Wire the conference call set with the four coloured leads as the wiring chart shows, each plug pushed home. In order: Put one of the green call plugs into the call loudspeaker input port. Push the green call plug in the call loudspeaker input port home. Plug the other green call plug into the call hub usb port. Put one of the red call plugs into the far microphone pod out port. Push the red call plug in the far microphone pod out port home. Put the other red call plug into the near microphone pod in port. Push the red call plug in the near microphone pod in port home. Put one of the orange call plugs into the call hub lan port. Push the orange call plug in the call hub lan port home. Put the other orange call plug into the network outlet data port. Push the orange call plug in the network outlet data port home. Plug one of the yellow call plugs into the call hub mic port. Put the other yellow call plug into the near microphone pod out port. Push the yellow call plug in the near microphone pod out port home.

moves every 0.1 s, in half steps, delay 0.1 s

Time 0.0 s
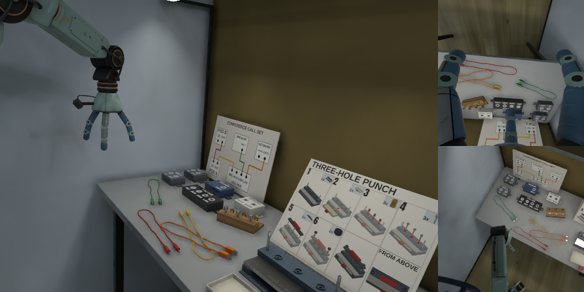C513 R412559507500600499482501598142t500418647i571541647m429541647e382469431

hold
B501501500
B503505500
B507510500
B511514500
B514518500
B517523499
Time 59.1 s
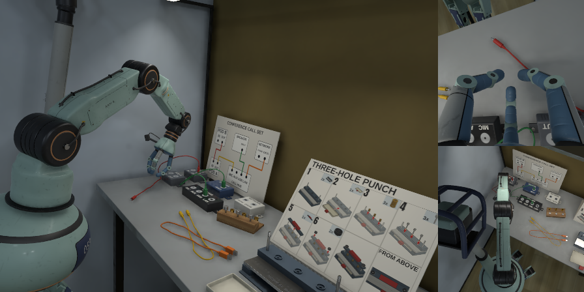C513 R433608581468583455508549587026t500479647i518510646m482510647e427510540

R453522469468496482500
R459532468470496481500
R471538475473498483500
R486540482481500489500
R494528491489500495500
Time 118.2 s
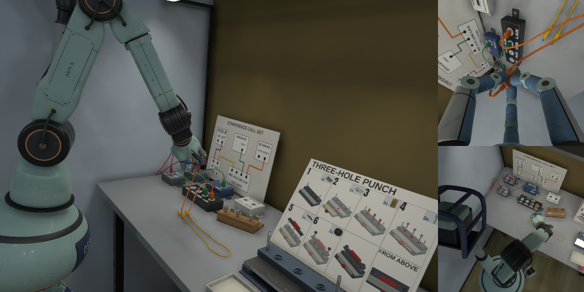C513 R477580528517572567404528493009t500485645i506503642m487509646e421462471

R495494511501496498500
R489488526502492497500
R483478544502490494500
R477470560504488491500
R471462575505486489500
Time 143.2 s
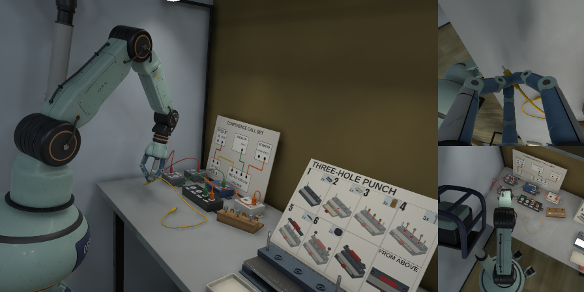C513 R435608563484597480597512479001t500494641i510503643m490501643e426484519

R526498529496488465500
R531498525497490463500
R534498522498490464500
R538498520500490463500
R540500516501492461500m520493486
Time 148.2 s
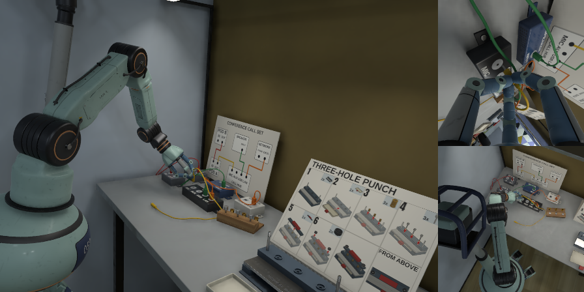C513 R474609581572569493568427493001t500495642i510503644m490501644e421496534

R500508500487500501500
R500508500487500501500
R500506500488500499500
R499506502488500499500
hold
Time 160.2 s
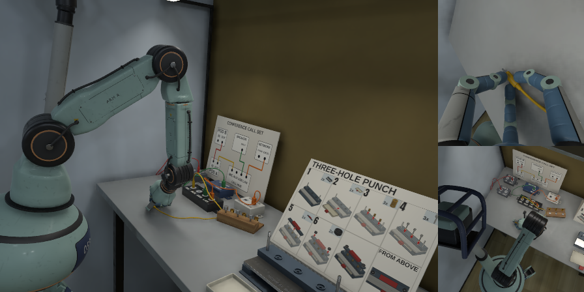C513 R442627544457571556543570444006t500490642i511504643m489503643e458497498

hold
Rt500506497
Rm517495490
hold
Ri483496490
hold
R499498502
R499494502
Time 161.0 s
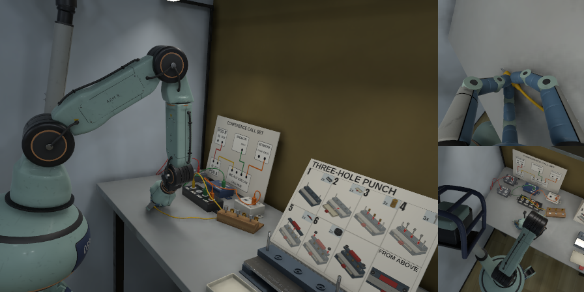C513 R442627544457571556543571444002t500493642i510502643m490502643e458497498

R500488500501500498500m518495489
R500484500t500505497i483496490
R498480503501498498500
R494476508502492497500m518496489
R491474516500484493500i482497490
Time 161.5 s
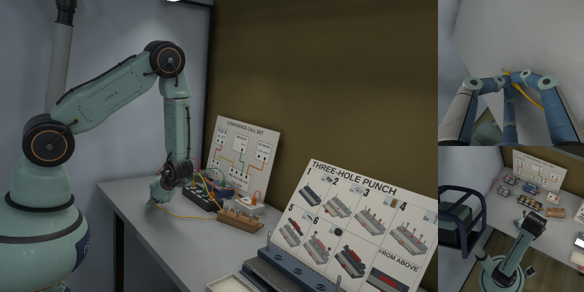C513 R441623545458571556545570445002t500493641i510502643m490502643e456494497

R487476525497476493500
R484478533496468492500
R483482534494464491500t500505498m519496489
R483484534494466488500
R483486534492466487500
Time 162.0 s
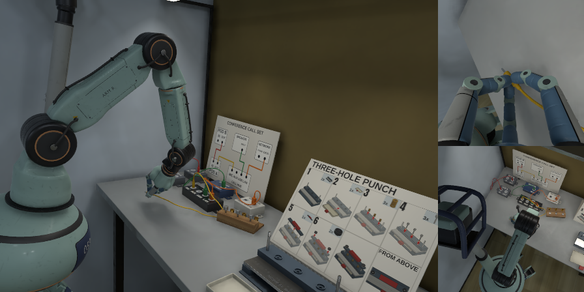C513 R437617552450577539566563459002t500493642i510502643m490502643e447488503

R483488534491466486500
R484488533492468484500
R485488531493468483500t500504497i481497489
R483488530491468481500
R485490531491470479500
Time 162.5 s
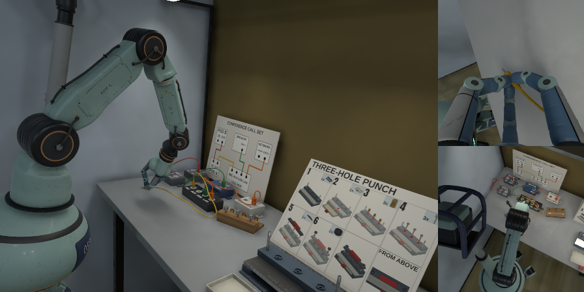C513 R433614560453586519583550477002t500494642i510503643m490503643e440486509

R488490531492472477500t500505497i482497490
R488490531493472475500
R489490532493472475500
R491490533494472474500
R492492531495474472500t500505497
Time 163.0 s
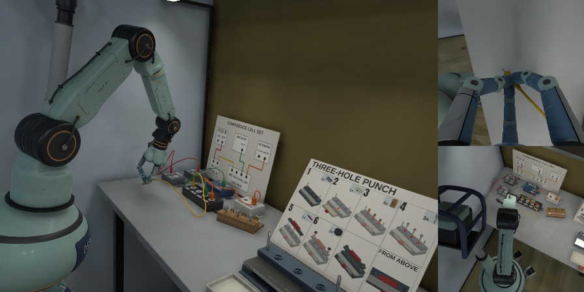C513 R430611568473596501596527501002t500494641i510503643m490502643e428483517

R494492533497476470500
R497492532498476469500
R501492533499478470500
R503492534501480468500
R505492533502480467500
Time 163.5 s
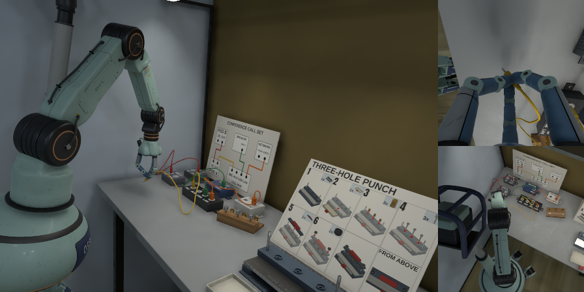C513 R431610576499600496598502521002t500494641i510503643m490502643e421483521

R507494532503480468500
R510494534506480467500
R513494534506480467500
R517496534509480467500
R519498536511480468500
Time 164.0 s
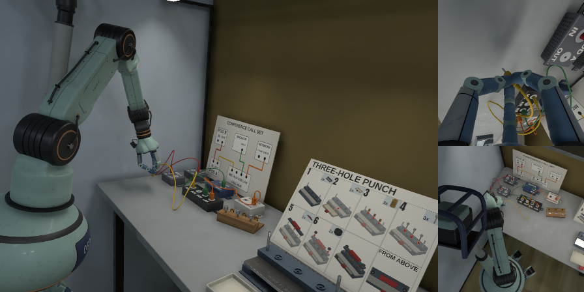C513 R435608586529596503588472538002t500494641i510503643m490502643e413483525

R522496538515480469500
R525496540517480470500
R528498543517480473500
R535502547520478475500
R546506553525478479500
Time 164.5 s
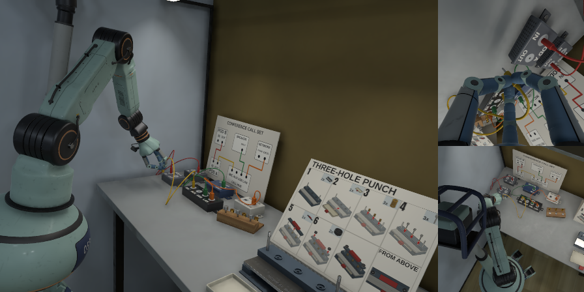C513 R442607598550583524569445547002t500494641i510503643m490502643e410486529

R551510556526480481500
R545510547521486488500
R534510532515492493500
R521506515508496496500t500507496i483493489m518493489
R509502504
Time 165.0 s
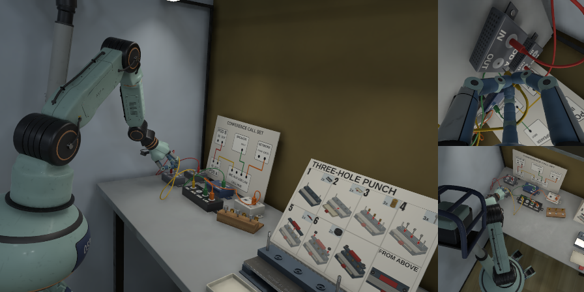C513 R453609611555571545555429544002t500494641i510503643m490502643e416493534

hold
hold
R498506499497500500500
R496510499496500499500
R496512499493500500500
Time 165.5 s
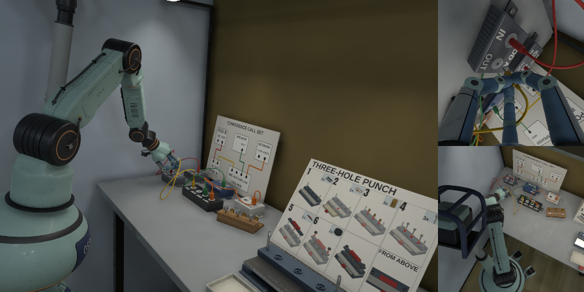C513 R453610611555571544555430545002t500494641i510502643m490502643e416494534

R496512499493500500500
R498508499
hold
hold
R500500500
hold
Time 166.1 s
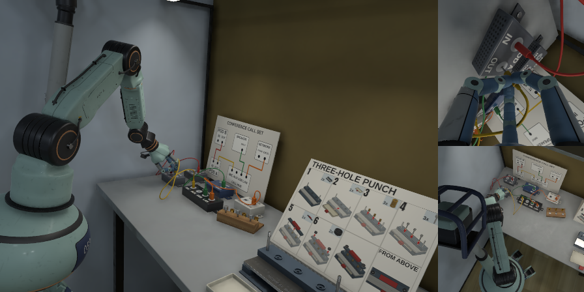C513 R452612611555572542555431547002t500494641i510502643m490502643e415495535

R504504501
R506510502
R504512501
R500510500
hold
hold
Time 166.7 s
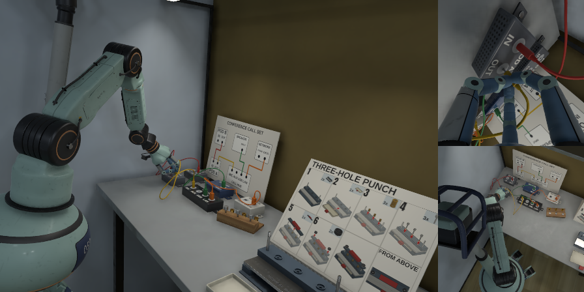C513 R453614611555572542555431547001t500494641i510503643m490502643e416497536

hold
R500510500
R500516500
hold
R500508500
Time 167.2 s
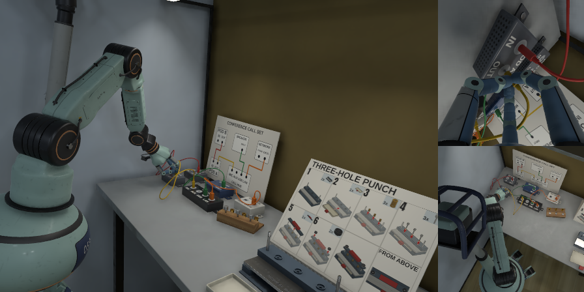C513 R453615611555572542555431547001t500495641i510503643m490502643e416498537

Ri482492489
hold
Rt500505497i486494492m514494492
R500502500t500502499i495498498m505498498
R500498500t500501500i499500500m501500500
R500498500t500501500i499500500m501500500
Rt500501499i499500499
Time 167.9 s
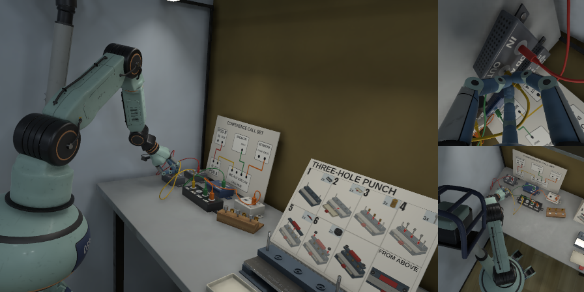C513 R453615611555572542555431547003t500494642i511503644m489502644e416497537

Rt500501499m501500499
hold
R500498500m502500499
R500488500i498499499
R500480500i497499499m503499499
R500484500
Rt500498501i499501500m501501500
Rt500495503i502503502m498503502
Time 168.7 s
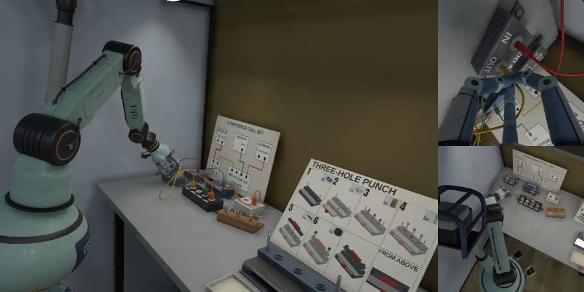C513 R453612611555572542555431547002t500494642i510503643m490503644e416495535

Rt500493504i503504503m497504503
Rt500497504i500502503m501502503
R503500500i498500502
R504502501t500503501m504499500
Rt500503498i495497497m506497497
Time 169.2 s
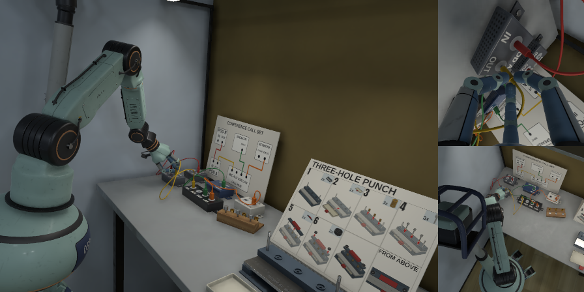C513 R453612611555572542555431547008t500488647i511506647m489506647e416495535

Rt500506497i492495495m508495495
R500502500m508495496
R498504499t500506498i492496496m509496496
Rt500505499i493496497m507497497
Rt500504498i492496496m508496496
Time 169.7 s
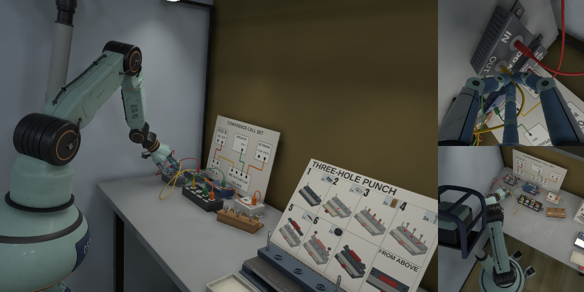C513 R453612611555572542555431547004t500491645i510506646m491505646e416495535

Ri493496496m507496496
hold
Rt500504498i492495496m508496496
R500506500t500505498i491495495m509495495
R500508500i490494495m510495495
R500510500t500503499i493495496m507496496
R500512500
R500514500
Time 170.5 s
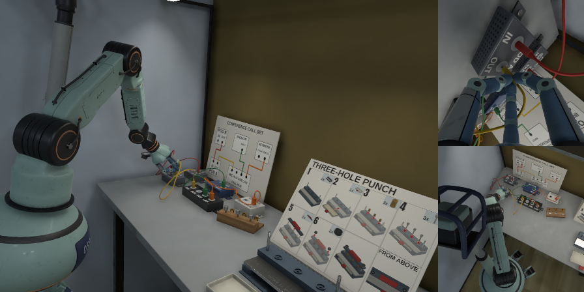C513 R453612611555572542554431547003t500493645i509507646m491505646e416496535

R500516500
R500518500
R500518500
R500518500
hold
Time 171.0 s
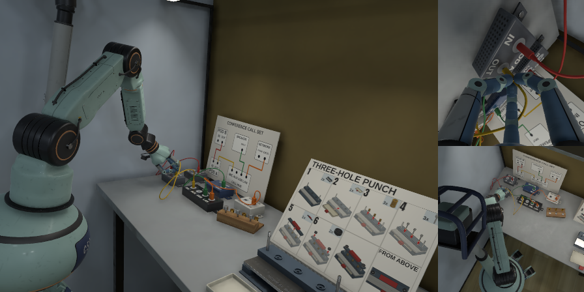C513 R453614611555572542554430547004t500494644i509508646m491507646e416497536

hold
R502504501
R500498500t500498500i496495498m504496498
Rt500493501i501499499m498500499
Rt500490501i505502500m495503500
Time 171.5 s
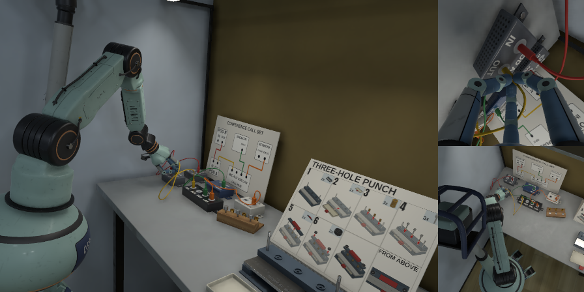C513 R453614611555572542555431547004t500492645i510506646m491505646e416496536

Rm494504500
Rt500495501i505502501m495503501
Ri502501501
Rt500498500i502501500
R494486495t500486500i512507500m488507500
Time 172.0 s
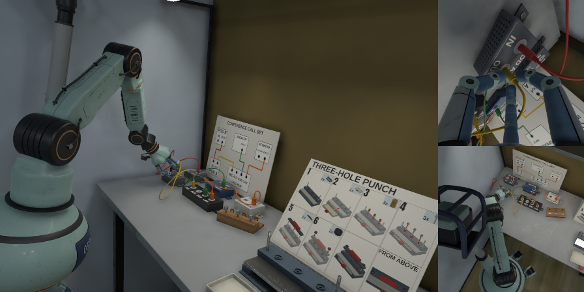C513 R453614611555572542555431547019t500483646i515509647m485509646e416497536

R483464486t500486500i512507500m488507500
R472440477
R465422473
R461416472
R456418468
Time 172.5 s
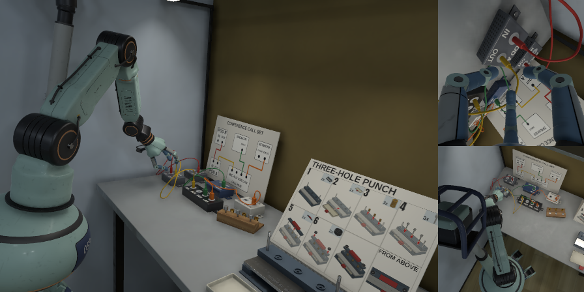C513 R446600606555572542554431547046t500469646i527515647m473515646e411483526

R447422464
R444426462
R448436465
R461454472
R477474484
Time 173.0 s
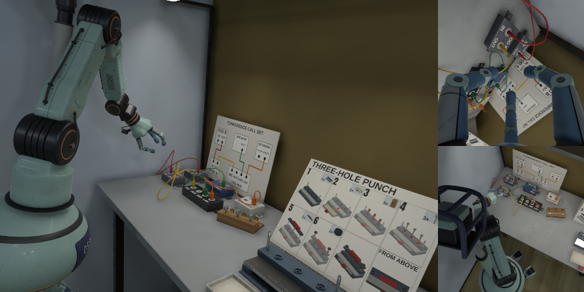C513 R433580596555572542554430547047t500469646i527516647m473516646e404470511

R491490496
hold
hold
hold
hold
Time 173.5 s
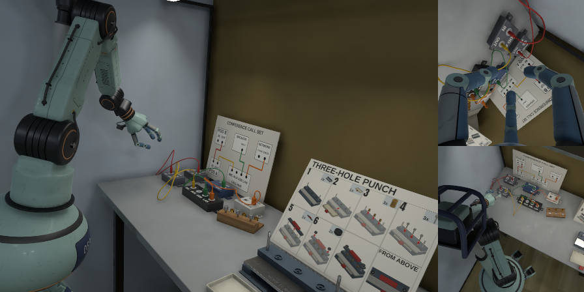C513 R431578595555572542554431547047t500469646i527516647m473516646e403469510

hold
hold
hold
hold
hold
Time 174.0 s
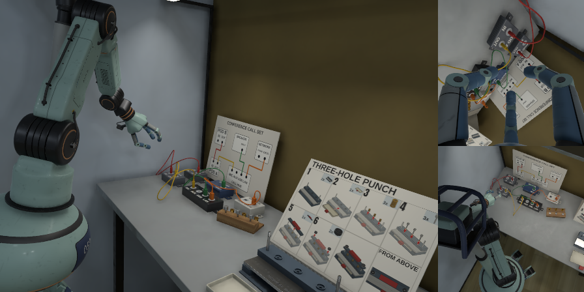C513 R431578595555572542554431547047t500469646i527516647m473516646e403469510

hold
hold
hold
hold
hold
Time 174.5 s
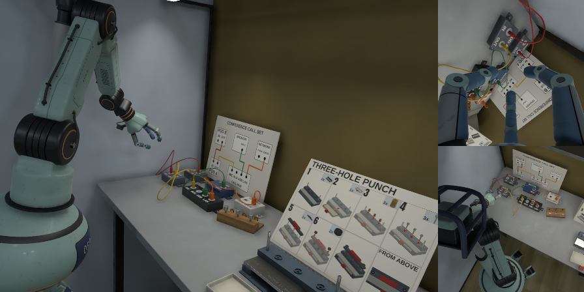C513 R431578595555572542554431547047t500469646i527516647m473516646e403469510

done
